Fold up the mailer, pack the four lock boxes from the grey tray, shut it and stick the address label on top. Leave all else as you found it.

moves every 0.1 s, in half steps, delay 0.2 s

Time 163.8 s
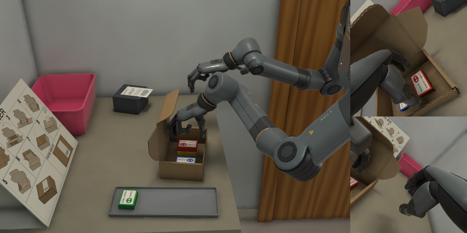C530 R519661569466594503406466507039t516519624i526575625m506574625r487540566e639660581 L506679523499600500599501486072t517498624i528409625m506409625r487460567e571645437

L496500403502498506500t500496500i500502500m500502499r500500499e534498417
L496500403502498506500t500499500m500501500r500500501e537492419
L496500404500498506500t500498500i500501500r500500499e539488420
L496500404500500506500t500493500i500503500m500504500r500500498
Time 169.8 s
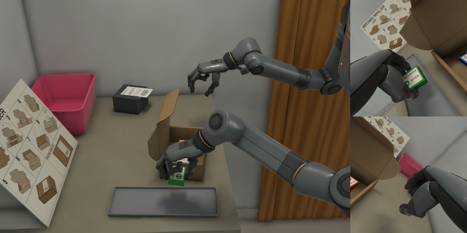C530 R519661568466594503406466507039t516519624i526575625m506574625r487540566e639660582 L499678471487599501598513488041t517483623i526426624m506426625r486458556e588637399

L509502598498502488500
L502502604498502488500e444518579
L502504604499502490500e447510582
L500510592498502492500
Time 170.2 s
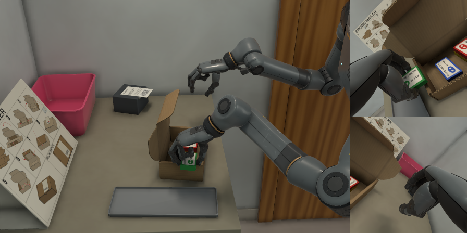C530 R519661568466594503406466507039t516519624i526575625m506574625r487540566e639660581 L505677488493600501599507487041t517483623i526426624m506426625r486458556e583642409

L497522575498502492500
L488546542501500496500
L482564510
L488558495
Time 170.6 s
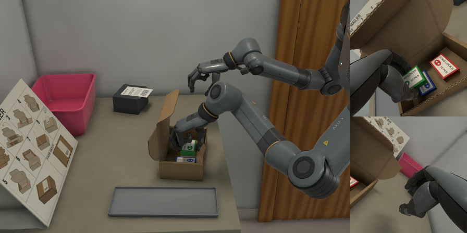C530 R519661569466594503406466507039t516519624i526575625m506574625r487540566e639660581 L505681509500600499599500485041t517483623i526426624m506426625r486458556e573645428

L494538496t500491499i500505500m500505499
L499518498t500497500i500502500m500502500
Lt500501500i500499500m500499500
Lt500501500i500499500m500499500
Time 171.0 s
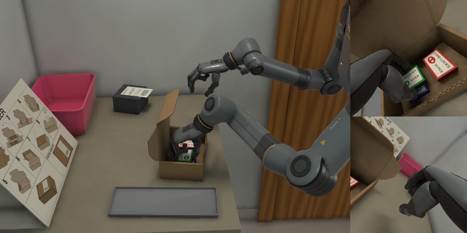C530 R519661568466594503406466507039t516519624i526575625m506574625r487540566e639660581 L503692509500600500599500486041t517483623i526426625m506426625r486458556e575646429

Lt500501500i500498500m500498500
Lt500502500i500497500m500497500
Lt500505500i501494500m500493500r500501502
L500500500t500507500i501493500m500492500r500501505
Lt500504500r500501505
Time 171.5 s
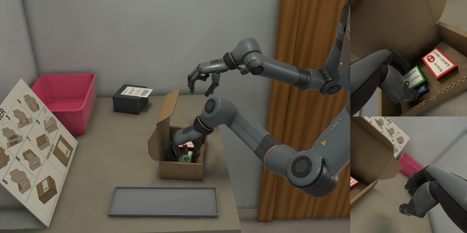C530 R519661568466594503406466507039t516519624i526575625m506574625r487540566e639660581 L503692509500600500599500486046t517486624i526423625m506424625r486458556e575646428

Lr500501505
Lr500501505
Li500499500r500501505
hold
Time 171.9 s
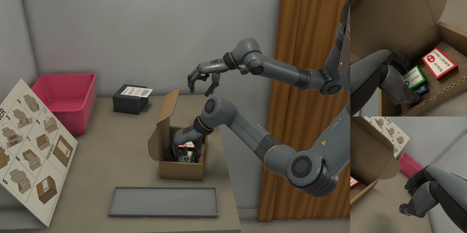C530 R519661568466594503406466507039t516519624i526575625m506574625r487540566e639660581 L503692509500600500599500486058t517491624i527417625m506416625r487459562e575646428

hold
L508460499e491490490
L517422493t500497500i500503500m500503500
L514420470499502503500t500495500i500505500m500505500
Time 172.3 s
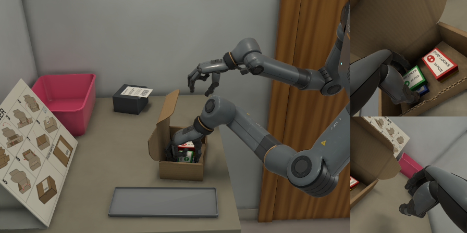C530 R519661568466594503406466507039t516519624i526575625m506574625r487540566e639660581 L503692509500600500599500486058t517491623i527416625m506416625r487460566e574646428

L506440446499504504500t500495500m500505500
L496460422502504506500t500495500i500505500m500505500
L491472408502506508500t500496500i500505500m500505500
L490478402501506508500t500496500
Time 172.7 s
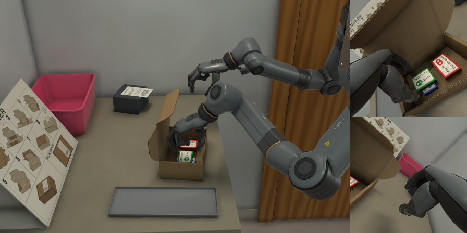C530 R519661569466594503406466507039t516519624i526575625m506574625r487540566e639660581 L505676501497600500599503484050t517487624i527420625m506420625r487460566e576643417

R496500501497500499500 L487478408502504508500t500501500i500501500m500501500e536466423
R473502502487498494500 L475478424508504504500t500496500i500502500m500502500r500500499
R447504505475496487500 L461480443513504500500t500499500i500501500m500501500r500500501
R433506507470494485500 L440484469522504495500t500497500i500502500m500502500r500499500
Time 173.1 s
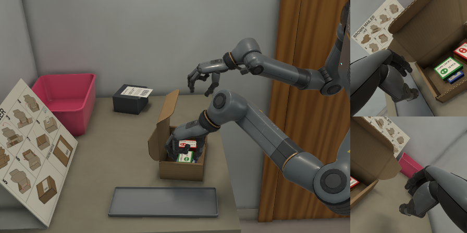C530 R519661568466594502406466507039t516519624i526575625m506574625r487540566e638660582 L503672483492600502598508481042t517483624i526424625m506424625r487460566e583638404

R430506506469494483500 L424486487529502491500t500499500i500501500m500500499r500500501
R432504505469496483500 L419484497532502490500i500499500m500499500
R434504504470496485500 L420484499535502491500i500499500m500499500
R436504504470494486500 L418484499535500491500
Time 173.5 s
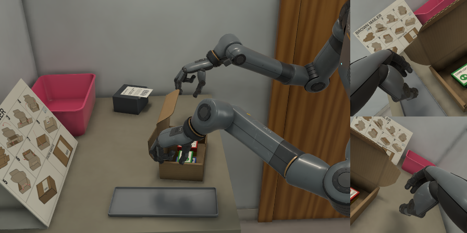C530 R504663569479595479402481509039t516519624i526575625m506574625r487540566e619655584 L489667475496598520598508480039t517481624i526426625m506426624r487460567e580633401

R441504504470494486500 L424486499531500492500
R461502504482498491500 L454490500520500496500
R488500502495500497500 L485498500
L502498499
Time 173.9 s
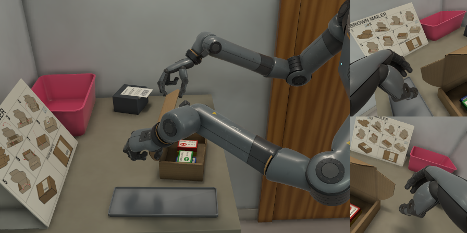C530 R491664569491590457401494508039t516519624i526575625m506574625r487540566e605648584 L472664476503590543598506480040t517481624i526425625m506425625r487460567e573631407

hold
R501500502
hold
L498502501
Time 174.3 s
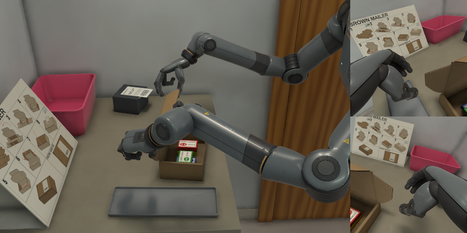C530 R491663569491590457401494508039t516519624i526575625m506574625r487540566e605648584 L472664476503590544598506481040t517481624i526425625m506425625r487460567e573631407

hold
L500500500
hold
hold
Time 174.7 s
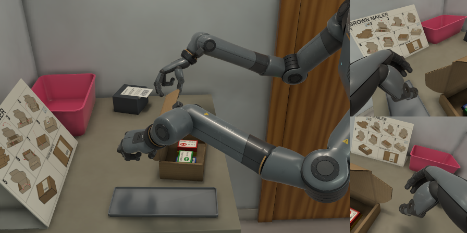C530 R491664569491590457401494508039t516519624i526575625m506574625r487540566e605648584 L471664476503590544598506481040t517481624i526425625m506425625r487460567e573631407

hold
R501498477 L512498517
R500498456 L522498535
R500498448 L527498544
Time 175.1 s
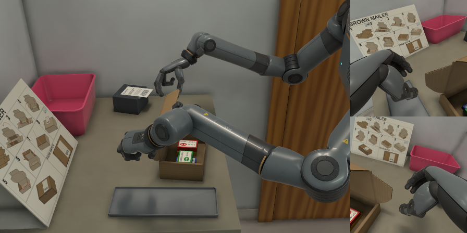C530 R491664569491590457401494508039t516519624i526575625m506574625r487540566e605649583 L471664476503590544598506481040t517481624i526425625m506425625r487460567e573632407

R500498448 L527498544
R500498448 L527498544
R499498452 L526498540
R499498471 L516498524
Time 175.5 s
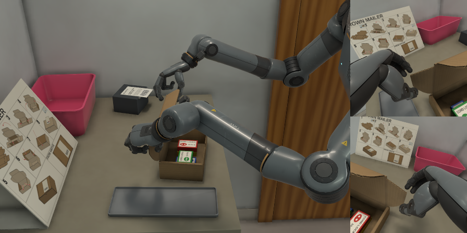C530 R491663559491590457401494508039t516519624i526575625m506574625r487540566e605650580 L476664484503590544598506481040t517481624i526425625m506425625r487460567e574634409

hold
L500500500
Rt500505500i500497500m500496500 Lt500497500i500503500m500503500
Rt500507500i500495500m500494500 Lt500495500i500505500m500505500
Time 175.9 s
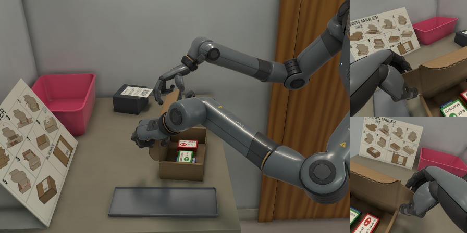C530 R491663552491590457401494508039t516519624i526575625m506574625r487540566e604651577 L480663490503590544598506481040t517481624i526425625m506425625r487460567e574636410

R502500499i500495500 Lm500505500
Rt500506500i500495500m500494500 Lt500496500i500505500m500505500
Rt500505500i500495500m500494500 Lt500496500i500505500m500505500
Rt500505500i500495500m500494500 Lt500496500i500505500m500505500
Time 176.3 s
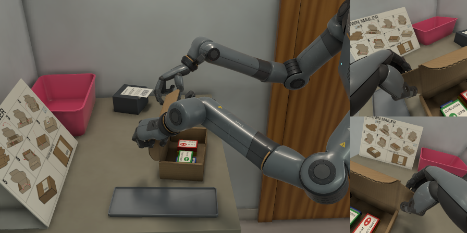C530 R491663552491590457401494508027t516526624i526570625m506569625r487540566e604651577 L480664490503590544598506481031t517477624i526429625m506430625r487460567e574636410

Rt500505500i499495500m500494500 Lt500496500i500505500m500505500
Rt500505500i499495500m500494500 Lt500496500i500505500m500505500
Rt500505500i499495500m500494500 Lt500496500i500505500m500505500
Rt500506500i499494500m500494500 Lt500495500i499505500m500505500
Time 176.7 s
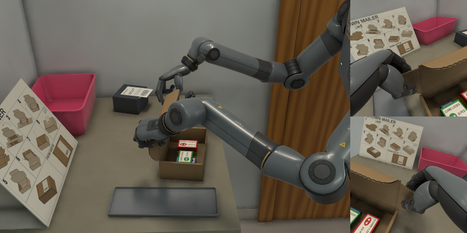C530 R491663552491590457401494508015t517531624i525564625m506562625r487540566e604651577 L480664490503590544598506481021t517473624i525435625m506435625r487460567e574636410

Rt500506500i499494500m500494500 Lt500495500i499505500m500505500
Rt500506500i499494500m500494500 Lt500495500i499506500m500505500
Rt500506499i499494499m500495499 Lt500495500i499506500m500505500
Rt501508497m500495497 Lt500495500i499506500m500506500
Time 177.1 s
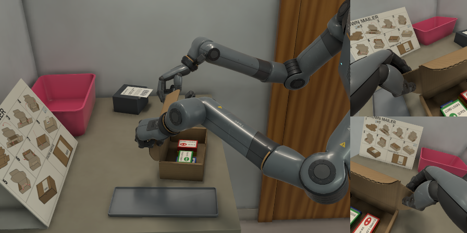C530 R491663552491590457401494508002t517538624i524557625m506555625r487540566e604651577 L480664490503590544598506481010t517468624i525441625m506441625r487460567e574636410

Rt503524489i499490495m500489493r500500498 Lt500495500i500505500m500506500
Rt506537480i499483492m500482489r500500497 Lt500499499i500502499m500501499
Rt507540477i498481490m500480488 Lt502484494i499508496m500507495r500500498
Ri498480490r500500497 Lt504469485i499514492m500514491r500500497
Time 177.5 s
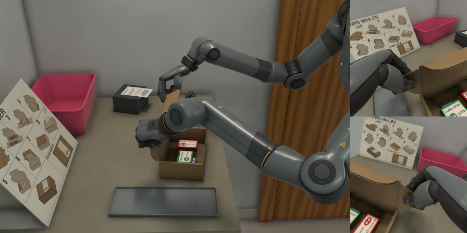C530 R491663552491590457401494508000t516540623i524555624m506553625r487540565e604651577 L480663490503590544598506481001t517464624i524448625m506446626r487460567e574636410

Rm500480487r500500497 Lt506461478i498519490m500519488
Lr500500497
Rr500500497 Li498519490r500500497
Lt506464480i498520490r500500497
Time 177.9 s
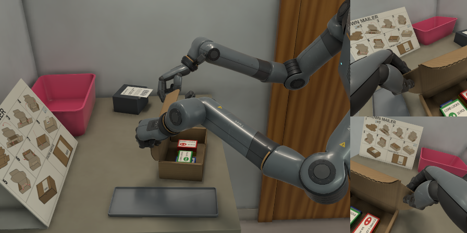C530 R491663552491590457401494508000t516541623i524555624m506553625r487540561e604651577 L480664490503590544598506481000t516461622i524448624m506447624r487460564e574636410

Lr500500497
Rt507538478r500501498
Lr500500497
R503498501
R504496501r500501499 L502496499e496492495
R506496500 Lt507464480r500499498
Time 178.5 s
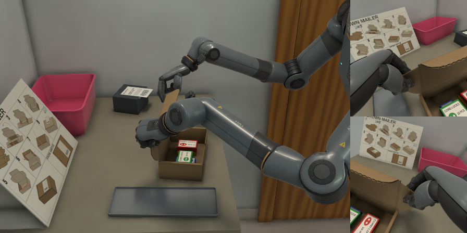C530 R491663552491590457401494508000t516541623i524555624m506553625r487541558e604651577 L480664490503590544598506481000t516461622i524448624m506447624r487460560e574636410

hold
hold
Lr500498499
hold
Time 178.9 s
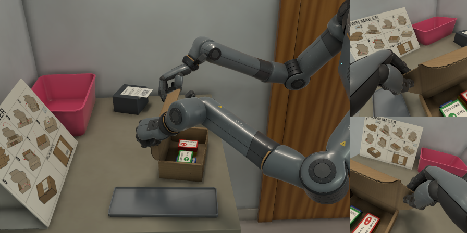C530 R492663552491590457401494508000t516541623i524555624m506553625r487542557e605651577 L480663490503590544598506481000t516461622i524448624m506447624r487459557e574635409

R502498499500506500500 L502500499500494500500
R504498499500520500500 L508500499500480500500
R506500498500532500500 L512498498500468500500
R508498498498536501500e516516478 L514498498500464500500
R508500498498536501500e517512493 L515500500500464500500
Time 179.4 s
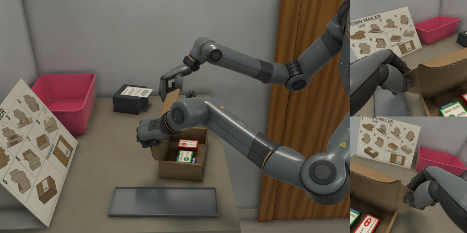C530 R492663552487590458402494518000t516541623i524555624m506553625r487542557e607653574 L481663490499590544599506490000t516460622i524448624m506447624r486457556e576638410

R506500498500534500500e511506501 L513500500499464498500
R506500498500534500500e508502504 L513500500500466500500
R506500498500536500500e503502497 L513500500500466500500
R508500498500536500500e501504489 L513500502500464500500
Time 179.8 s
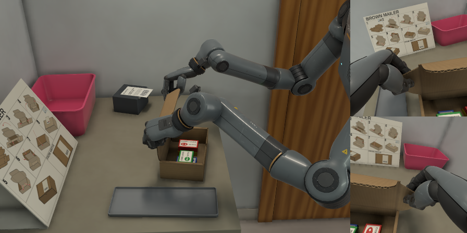C530 R493663551476590463410494543000t515541623i524554624m506554625r487542557e610655573 L483663490487590542598506517000t516461622i524448624m506447624r486457556e580644415

R508500493500536500500e499502492 L514500504500464500500
R510502491500536500500i499483491m500477486r500501499e495498497 L514500506500466500500
R511500488498536501500e491496499 L513500508499466498500
R512500484498532501500e489496493 L515500514499468498500
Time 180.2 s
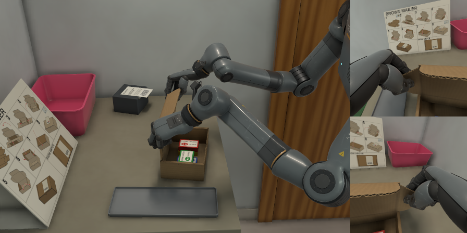C530 R494663551467590471425493566000t515541623i524553624m506555625r487542557e609655572 L486663490476590538590506543000t516461622i524448624m506447624r486457556e581648421

R511500475498526501500e487496487 L518498524500474500500
R507500475498510501500e489496499 L513498521500490500500
R497498490497486499500t509536479i498480490e498494520 L499500509502514499500
R489498506497468499500i498477489 L489500497502532499500i498523488m500517490
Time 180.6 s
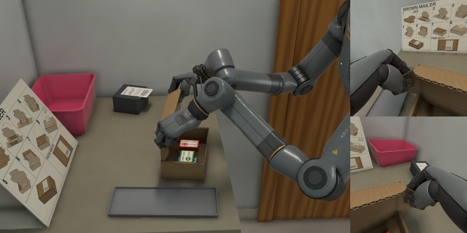C530 R496663549461590479440493580000t515542623i524555624m506555625r486543556e608654571 L488663491469590531579507560000t516460622i524447625m506447624r486457556e580650427

R487498513500462500500 L484500490502538499500
R492498513500470500500t504522490i499487495m500488494 L486498490500532500500t503479491i499513494m500509495
R497498509500484500500t500502499i500499500m500499500 L494498494500516500500t500498500i500501500m500501500
Rt500499500i500502500m500501500 Lt500501500i500498501m500499500
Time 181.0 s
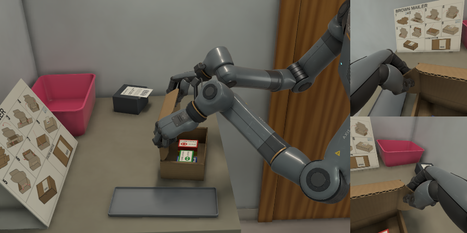C530 R495663550466590472426493567000t517542623i524555624m506553624r486543556e609653579 L486663490476590537590506544000t517460623i524447625m506448624r486457556e581648421

Ri500503500m500501499 Li500497500m500499499
Rt500500499i500504500m500501499 Lt500501499i500497500m500499499
Rt500499499i500504500m500502499 Lt500501499i500497500m500499499
Rt500492499i501508500m500508499r500499503 Lt500508500i501491500m500492500r500501503
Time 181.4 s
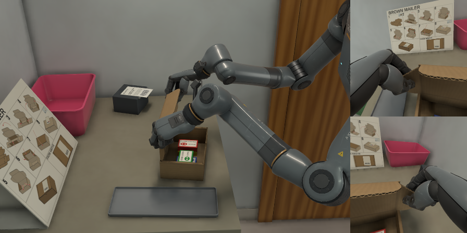C530 R494663551468590470423493564001t516539624i524557624m506556625r486543556e609653579 L486663490477590538591506540001t517463623i524445625m506445624r486457556e581648420

Rt501486500i501509500m500512499r500498506 Lt500512500i501490500m500487500r500501505
Rt500489501i501506500m500510500r500497507 Lt500509501m500489501r500501505
Rt500494501i500502500m500504500r500498506 Lt500504501m500495501r500501505
Rr500500505 Lr500501505
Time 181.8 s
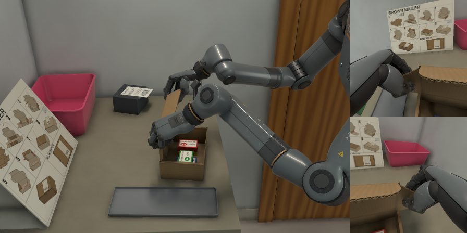C530 R495663551468590470423493564019t517530623i525566624m506565624r487541560e609653579 L486663490477590538591506540019t517471623i525436625m506436624r487458560e581648420

Rm500499500 Lr500501505
hold
Rr500500501
hold
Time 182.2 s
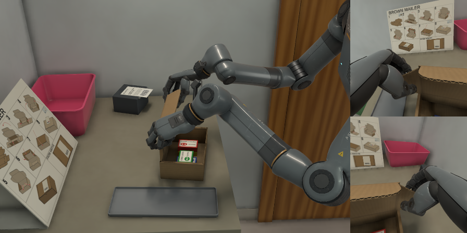C530 R495663551468590470423493564024t517527624i525567624m506567624r487540566e609653579 L486663490477590538591506540023t517473624i525434625m506433625r487459565e581648420

hold
R513500521500486500500t500495500i501506500m500505500 L509500476500514500500t500504500i500496500m500496500
R526502542500470500500t500489500i501511500m500511500 L520502451500530500500t500510500i501490500m500490500
R532504548500464500500t500484500i501516500m500516500 L524504444498534501500t500515500i501485500m500485500e536474421
R529504545502464499500t500482500i502517500m500518500 L518506452497532503500t500518500i502483500m500483500
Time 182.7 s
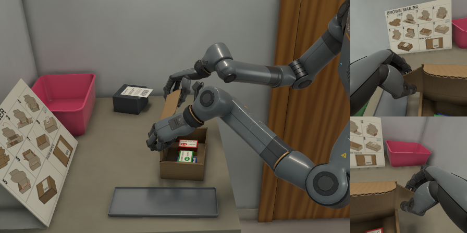C530 R496663554470590468419493558028t517525624i526569624m506569624r487540567e610653581 L487663486480590539594506534026t517475624i525432625m506431625r487459566e582647418

R515512535509470503500t500481500i502518500m500518500 L506514467490528507500t500518500i502482500m500482500
R501522523520476508500t500481500i502518500m500518500 L496524480483524512500t500519500i502482500m500482500
R494530514525478511500t500482498i502517499m500518500 L492530488480522515500t500518499i502483499m500482500
R491532511526480510500t501487498i501512499m500514500 L491532490478520518500t500515497i501487498m500485499
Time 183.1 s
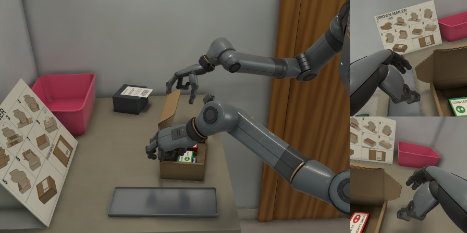C530 R501666562476592468407488534077t516500624i528594625m506593624r487540567e619650593 L490667477485592537599513509073t517498624i528408625m506408625r487459566e589641403

R491532511526480510500i501507499 L489532491478520518500i501492498
R491532511526480510500 L489532493478520518500t500504499m500496500
R491532511526480510500t500499500 L489530493478520518500
R491532511525480511500 L489532493478520516500
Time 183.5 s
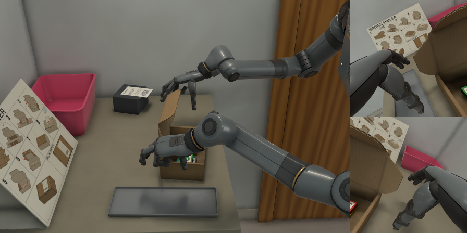C530 R499673565473595483404475515096t517488622i529606624m506607625r487540567e621648596 L487674475478595524596525490096t517512622i529395623m506393624r487459566e589640401

R491532511525478511500 L489532493478520516500
R493532511524480509500 L491530492480518517500
R496518508515488508500 L496518495489512510500
L499506498
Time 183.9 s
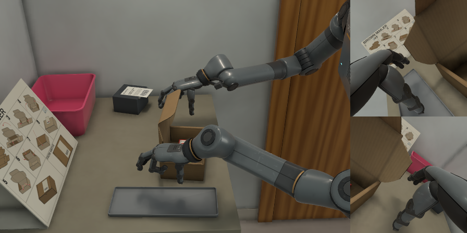C530 R497679568468595494405468497096t517487622i529605624m506607625r487540567e621647598 L485680473470595513591532473096t516513622i529394623m506393625r487459566e589640401

R502500499500500500500
hold
L500500500
Lt500503499i500495498m500498499r500500501
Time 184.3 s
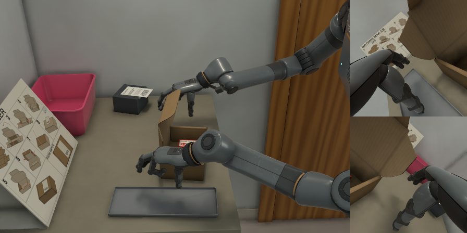C530 R497681569466594497406466492096t517487622i529605624m506607625r487540567e621647599 L485681472468594511589534469096t516513622i529394623m506393625r487459566e589640401

Lt500511495i501487493m500491495r500498515
Lt500518490i502482488m500484490r499475541
Lt501519487i502483487m500484488r495439546
Lt501514490i502487489m500485488r493413522
Lt500508493m500489491
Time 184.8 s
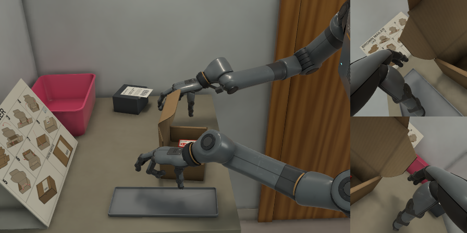C530 R497681569466594497406466492096t517487622i529605624m506607625r487540567e621647599 L485681472468594511589534469096t516526616i531380615m506382618r487451595e589640401

hold
Lr499489493
hold
Rt500497499i501505498m500502499r500500501
